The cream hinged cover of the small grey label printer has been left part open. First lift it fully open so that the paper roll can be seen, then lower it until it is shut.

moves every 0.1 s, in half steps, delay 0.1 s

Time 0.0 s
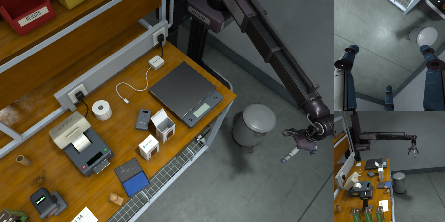C563 R646759336500600500572500569142t500418647i571541647m429541647e638697359

hold
R488500499494506497500t500506500i495497500m505497500
R466498494485516494500t500512500i490494500m510494500
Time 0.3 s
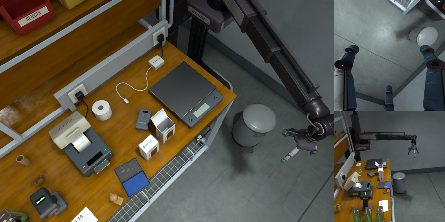C563 R646759336500600500572500569142t500418647i571541647m429541647e638697359

R447496492477526491500t500511500i490494500m510494500
R433494490471532489500t500509499i491495499m509495499
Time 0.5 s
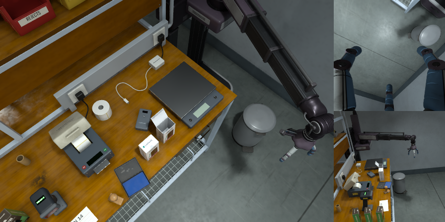C563 R643759335502600495575502566131t500427647i563537647m437537647e635697361

R427490489469534488500t500506500i491495500m509495500
R425488491469536488500t500505500i490495500m510495500
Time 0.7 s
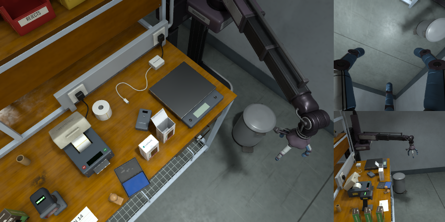C563 R637758334504599487581504558119t500432647i558534647m442534647e629697365

R425484491469536488500t500506500i490494500m510494500
R424482493469536486500t500507500i490494500m510494500
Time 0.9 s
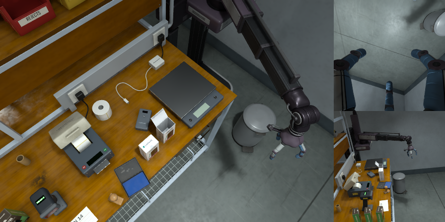C563 R631757333506597478587506549108t500435647i552531647m447531647e623697370

R422480493469536486500t500508500i490494500m510494500
R420476493471538487500t500508500i490494500m510494500
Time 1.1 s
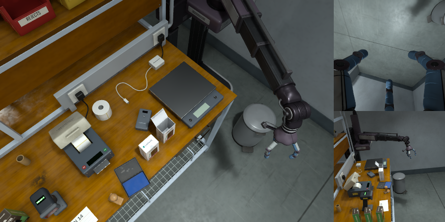C563 R625756332507595469592506539096t500439647i547527647m453527647e617697374

R420474495471538487500t500508500i490494500m510494500
R418472494471538489500t500508500i490494500m510494500
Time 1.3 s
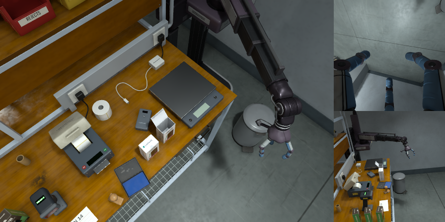C563 R618754331507591460596505528084t500444647i541524647m459524647e611698379

R418472496471538489500t500509500i489494500m511494500
R416470496471538487500t500509500i489494500m511494500
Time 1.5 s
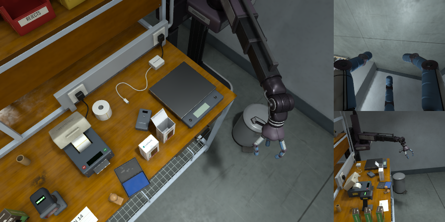C563 R611751330505588452598504517072t500449647i535520647m465520647e605697383

R414468498471538487500t500512500i489494500m511494500
R412466498471538487500t500512500i489494500m511494500
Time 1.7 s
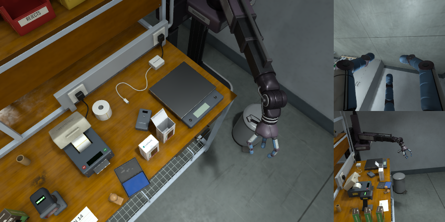C563 R604749330503583445600501506058t500455647i529517647m471517647e600697388

R412464498473538487500t500512500i490494500m510494500
R410464497473538487500t500512500i495497500m505497500
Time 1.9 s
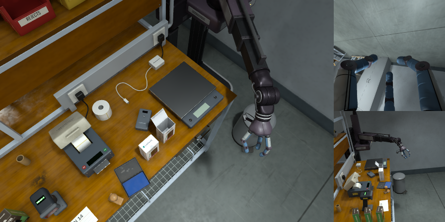C563 R597746329499579438600497495044t500463647i523513647m477513647e595698391

R410464497473538487500t500513500i496498500m504498500
R407464499474538485500t500507500i498499499m502499499
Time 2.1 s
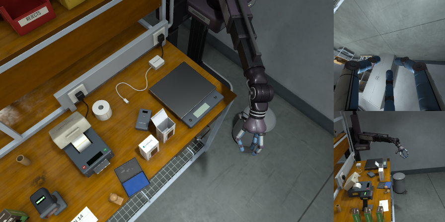C563 R589743329495574433598492484033t500470647i519511647m481511647e591697395

R407464499472538485500t500508497i487492494m513492494
R407464499472538485500t500503500i499499500m501499500
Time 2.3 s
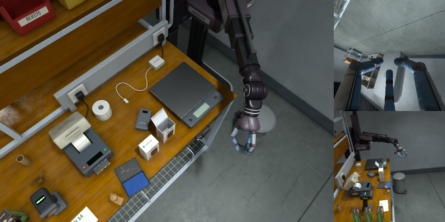C563 R581740329491569428596486474028t500476647i518510647m482510647e587697397

R405464499472538485500t500505498i495497498m505497498
R405462499474538483500t500512496i490494494m510494494
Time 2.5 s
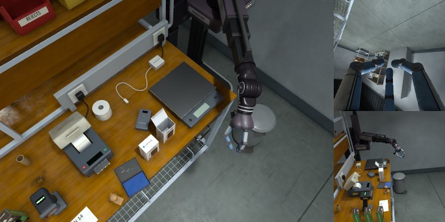C563 R573737328486563424592479466018t500479646i513507645m487507645e582698400

R402462498474538483500t500500501i502501501m498501501
R402464497474538483500t500498502i507504503m493504503
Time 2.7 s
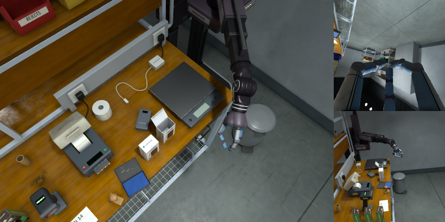C563 R565733328480558421586472458007t500485644i508505642m492505642e578698401

R400466496472538483500t500494503
R400466494472536483500
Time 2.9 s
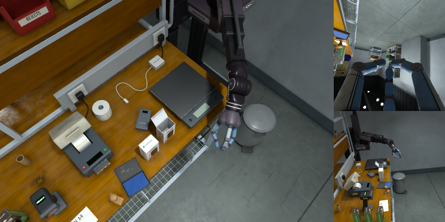C563 R556730328475554420579464451018t500481646i514508645m486508645e574697402

R398466496472536481500
R396466494472536481500
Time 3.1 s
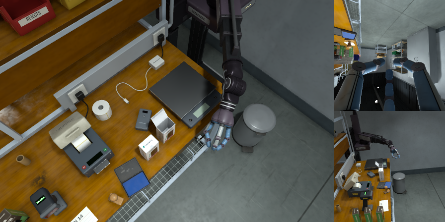C563 R548727327469548418572456446024t500480646i517510647m483510647e570698403

R394468494472536479500
R392472493472536479500
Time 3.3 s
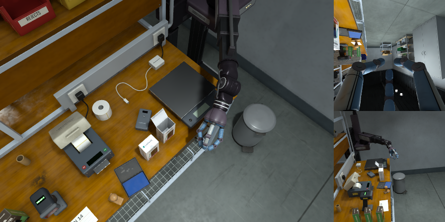C563 R539724327463544418563447443025t500480647i518510647m482510647e565697402

R390474493472536479500
R388474493472536481500
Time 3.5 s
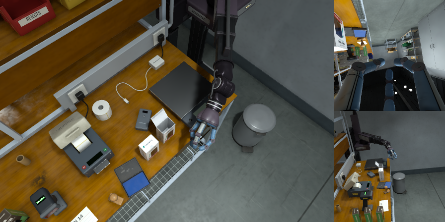C563 R530722326457540419554439442025t500480647i518510647m482510647e561697401

R386476495472534481500
R384478494472534479500
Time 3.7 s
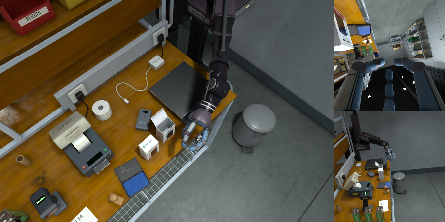C563 R520720326452537421544432442025t500480647i518510647m482510647e556697400

R382482496472534479500
R380484496472536479500
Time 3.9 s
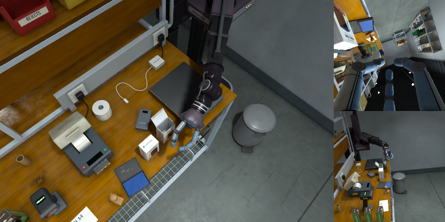C563 R510718325446534423534425443025t500480647i518510647m482510647e550697398

R377484498472536479500
R375486501472536481500
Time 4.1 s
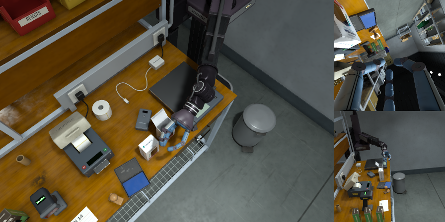C563 R500717325441532426523419447025t500480647i518510647m482510647e544697396

R371488503472536481500
R371490505472536481500
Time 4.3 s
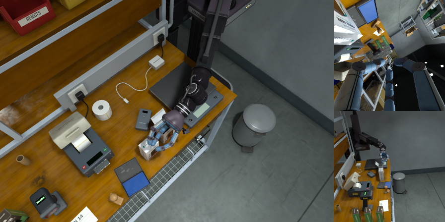C563 R489716325435530430513414451025t500480647i518510647m482510647e538697393

R370494509472536481500
R370496513472536481500
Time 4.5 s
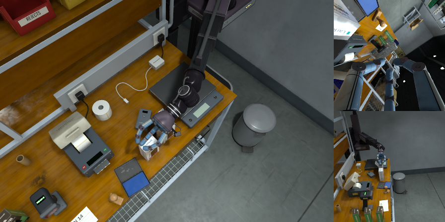C563 R478715326430528435503409458025t500480647i518510647m482510647e531697390

R367496517472538481500
R367496521472538481500
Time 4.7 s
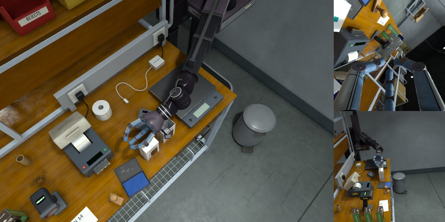C563 R467715327425527440494406465025t500480647i518510647m482510647e524698388

R366498523474538483500
R366500527474536483500
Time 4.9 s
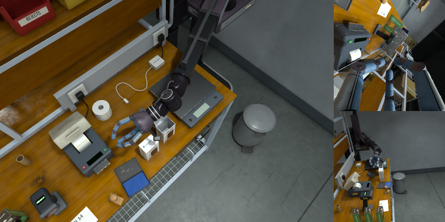C563 R456714329420527446485405474025t500480647i518510647m482510647e517698385

R372500529474536485500
R377500532474534485500
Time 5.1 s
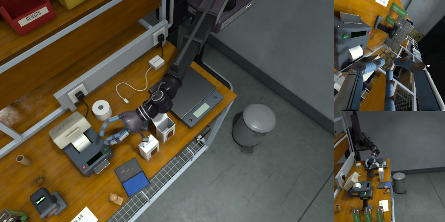C563 R444715331416527453478404483025t500480647i518510647m482510647e509698383

R398500528479530489500
R423500523483522492500
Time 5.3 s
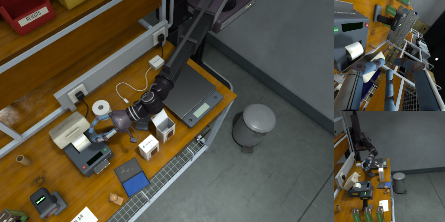C563 R434715334413527459473404493025t500480647i518510647m482510647e501698382

R452500514491514495500
R473500509494508497500
